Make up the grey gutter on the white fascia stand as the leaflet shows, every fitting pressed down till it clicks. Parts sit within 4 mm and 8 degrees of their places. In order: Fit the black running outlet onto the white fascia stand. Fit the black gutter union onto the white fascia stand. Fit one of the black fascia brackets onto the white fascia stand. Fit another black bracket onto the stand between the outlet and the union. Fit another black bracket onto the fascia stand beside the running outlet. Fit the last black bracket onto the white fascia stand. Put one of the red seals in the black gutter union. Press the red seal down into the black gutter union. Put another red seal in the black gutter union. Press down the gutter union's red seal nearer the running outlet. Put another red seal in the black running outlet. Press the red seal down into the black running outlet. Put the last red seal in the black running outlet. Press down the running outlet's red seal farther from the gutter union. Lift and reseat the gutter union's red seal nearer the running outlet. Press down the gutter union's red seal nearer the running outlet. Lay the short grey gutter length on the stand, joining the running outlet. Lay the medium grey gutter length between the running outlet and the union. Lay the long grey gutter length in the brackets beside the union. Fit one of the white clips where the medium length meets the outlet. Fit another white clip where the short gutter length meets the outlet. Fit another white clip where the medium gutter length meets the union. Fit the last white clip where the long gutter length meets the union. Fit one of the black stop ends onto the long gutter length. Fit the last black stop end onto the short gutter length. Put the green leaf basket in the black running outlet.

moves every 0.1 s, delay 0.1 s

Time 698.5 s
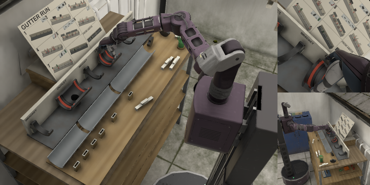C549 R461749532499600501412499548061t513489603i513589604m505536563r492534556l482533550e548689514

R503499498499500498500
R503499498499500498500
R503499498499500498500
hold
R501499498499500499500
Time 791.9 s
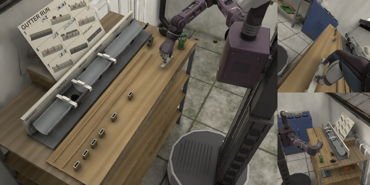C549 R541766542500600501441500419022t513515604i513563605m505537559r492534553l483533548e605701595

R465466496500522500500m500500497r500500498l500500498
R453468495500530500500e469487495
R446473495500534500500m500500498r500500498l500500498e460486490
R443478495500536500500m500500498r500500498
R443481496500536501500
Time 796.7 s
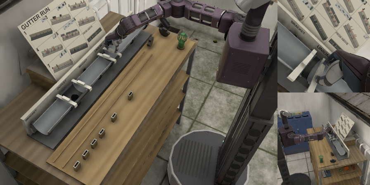C549 R467751543501600500412501548026t512513604i512565605m506538553r491536547l482535542e550698560

R503472500m500500505r500497503l500498504e502482503
R510465506500501500500t500497500i500503500m500500505r500499505l500499503e507477510
R519463514500502500500m500500505r500499503l501499505
R530472524500503500500m500499504r500500502e525478529
R537483530500503500500m500499504r500500502l501499503e531480533
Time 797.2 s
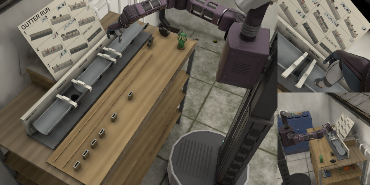C549 R475735549500600500414500550033t512508604i512571605m506537560r492534552l482533548e556687568

R541494533500503500500e536490535
R541501533500503499500r500500502l500500501e538498533
R541506533500504499500r500500502l500500501e539501530
R540508533500504500500
R540511532500503500500
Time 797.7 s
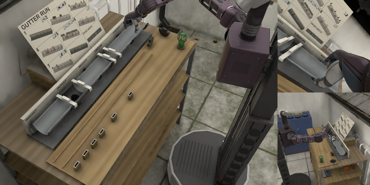C549 R496735567500600500417500556033t512508604i512571605m506536562r492534555l482533550e577685585

R540513532500503499500r500500501
R540514532500504499500
R539515532500504500500
R539516532500503500500
R539518531500503499500
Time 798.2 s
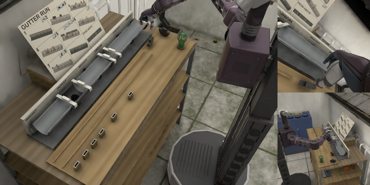C549 R515742583500600500420500560033t512508604i512571605m506536562r492534555l482533550e595690593

R538519531500503500500
R537520531500503500500
R537521530500503500500
R533520527500503500500
R526518521501503500500
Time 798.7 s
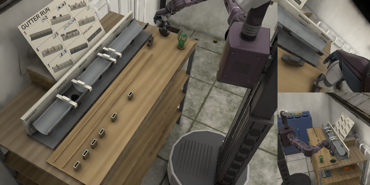C549 R535753600500600499424500565033t512508604i512571605m506536562r492534555l482533550e618696596

R517515513
R508509506
hold
hold
hold
R499506499500501499500
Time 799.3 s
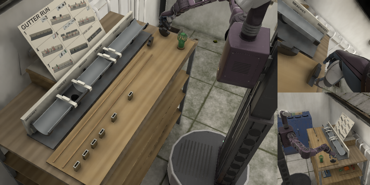C549 R542758606500600500425500566033t512508604i512571605m506536562r492534555l482533550e625698596

R498512499
R498514499
R500512499
R500506499
R500501499
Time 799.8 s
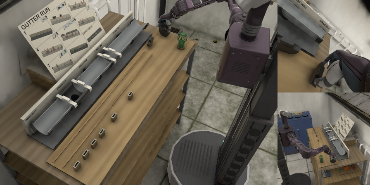C549 R541764606501600500426500567033t512508604i512571605m506536562r492534555l482533550e623698596

hold
hold
R500500499t500512500i500489500
R500501499
Rt500511500i500488500
Rt500503500
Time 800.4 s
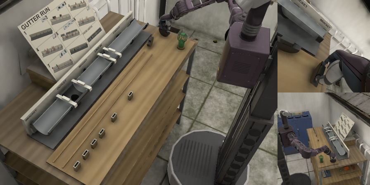C549 R541765606500600500426500567018t512518605i512561606m506536562r492534555l482533550e623699596

Ri501496499
Rt501508498i502490497m500500498r500500499l500500499
Rt502516496i503485496m500500497r500500497l500500498
R500497499t502519495i502484495l501500498
R499486499t502519495i502483495m500500497l501500498
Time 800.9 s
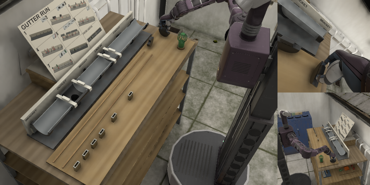C549 R541765606501600500426500567016t513519604i513558605m506536560r492534554l482533549e623699596

R497473500m500500497r500500498l501501498
R489462500500498500500r500500498
R480457501500496500500m500500497r500500498l500500498
R470459503500495500500
R461465504500494500500m500500497r500500498l500500498e468487500
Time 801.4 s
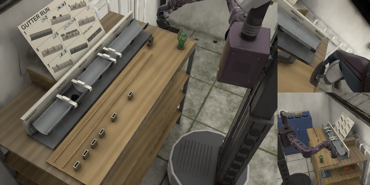C549 R535748607500600500423500564016t513519604i513558605m506536556r492534551l482533546e622696596

R455475505500492500500e460487499
R452483506500491500500e457489496
R453497505500492501500m500501499r500501498l500501499e456495494
R457508504501493501500e459501492
R472518502501495501500e473504493
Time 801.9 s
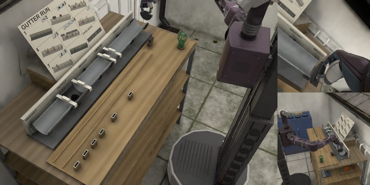C549 R509740610501600499414501551016t513519604i513558605m506537553r492534548l482534544e596691594

R487520501e487506496
R497512501e496505499
R501504499500500500500e499502500
Re500503501
hold
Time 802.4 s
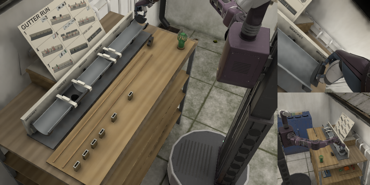C549 R505745611500600500413500549016t513519604i513558605m506537553r492534548l482534544e592692593

hold
Rr500501499l500501499
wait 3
R501498499
hold
hold
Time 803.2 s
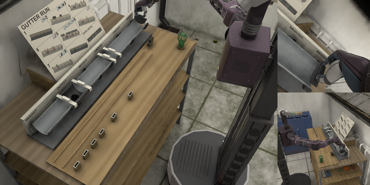C549 R505746611500600500413500549016t513519604i513558605m506537553r492535547l482535543e592693593

hold
R500502498
R500505499
R501507499
R501508499
R501511499501500500500
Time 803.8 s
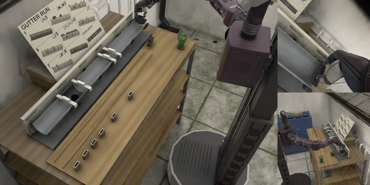C549 R505747611500600500413500549016t513519604i513558605m506537553r492535547l482535543e592694593

R501514500
R500514500
R501516500
R501519501
R501522502499501497500
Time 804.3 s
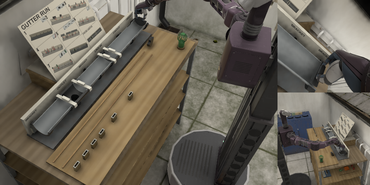C549 R505750610498600501413498549016t513519604i513558605m506537553r492535547l482535543e592696593

R500518501
R500514500
hold
R501513500
R501508500
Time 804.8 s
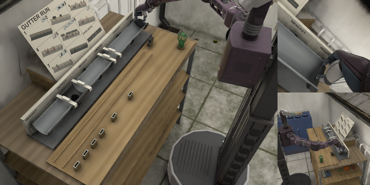C549 R505753610500600500413500550016t513519604i512558605m506537553r492535547l482535543e591697592

R501503500501500499500
R501499500
R501496499
R500495499500500500500
hold
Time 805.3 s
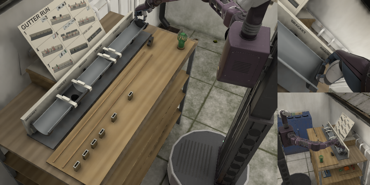C549 R505753611501600500413500550016t513519604i513558605m506537553r492535547l482535543e592696593

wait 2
R501497498t500509498i501491498
R501498499t501500500i500499500
Rt500498500i500502500
R501496498t500496500i500504500
R501485498t499494500i500507500m500500502r500500501l500500501
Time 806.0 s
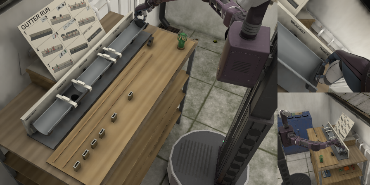C549 R505752611500600500413500550020t513516604i513561605m506537553r492535547l482535543e592696593

R501474498500499500500m500500505r500499503l501497503
R503465495500494500500t500497500m500499506r500499506l500499503
R505462491500487500500m500499506l500499505e510484502
R507470487500479500500m500500504l500499504e510490503
R509482483500472500500r500500502e512498503
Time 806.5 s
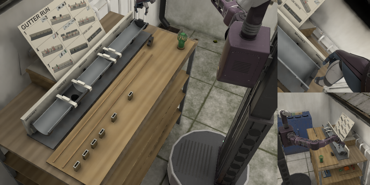C549 R507736608500600500406500533027t513512605i513566605m506536561r492534553l482533548e596690594

R510495480500467500500m500500502l500500501e510504503
R510504479500465500500r500500502l500500501e506507502
R511510478500464500500e504507501
R511514478500463500500
R511517479500464500500
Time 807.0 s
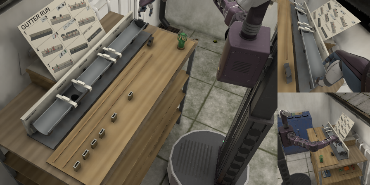C549 R512737598500600500403500476027t513512605i513566605m506536563r492534555l482533550e599692595

R511520478500464499500
R511524478500463499500
R510525478500464500500
R510526480500467500500
R509525482500471500500
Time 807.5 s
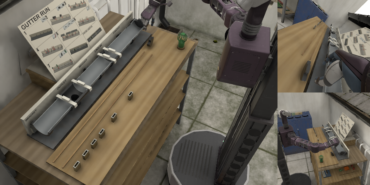C549 R518751586500600500443500418027t513512605i513566605m506536563r492534555l482533550e593700593

R507522486500478500500
R505518491500485500500e490505496
R503510495500492500500
hold
hold
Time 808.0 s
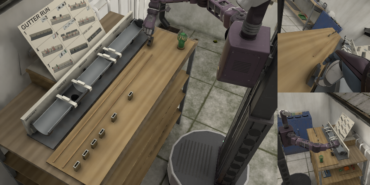C549 R520758582500600499464499407027t513512605i513566605m506536563r492534555l482533550e589703591

R500499499
R500500499
R500505499
R500511500500500499500
R500512500
R500510499
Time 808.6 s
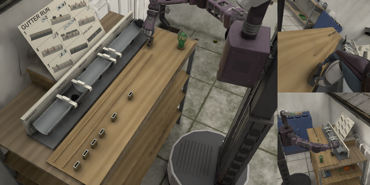C549 R520761582501600499464500407027t513512605i513566605m506536563r492534555l482533550e588704591

R500506499
hold
hold
hold
R501500499t499511500i500489500
Rt500505500i501495500
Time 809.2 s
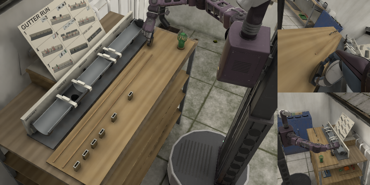C549 R519764582501600499464500407027t513512605i513566605m506536563r492534555l482533550e587706590

Ri500496500
R500500499t500501500i500498500
Rt500508498i500490498m500500499
Rt501515497i502484496m500500497r500500497l501500498
Rt501518495i502482494
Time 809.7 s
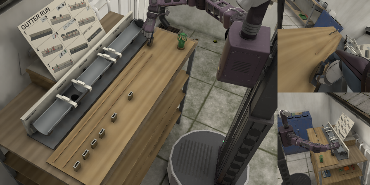C549 R519764582501600499464500407017t513518604i512559605m506536562r492534555l482533550e587706590

R501497498501501500500m500500497
R500486497501502500500t501518495i502482495m500500497r500500498l501500498
R497474494500505500500i503483495r500500498
R489468484500516500500m500500497r500500498l500500498
R482468475500528500500
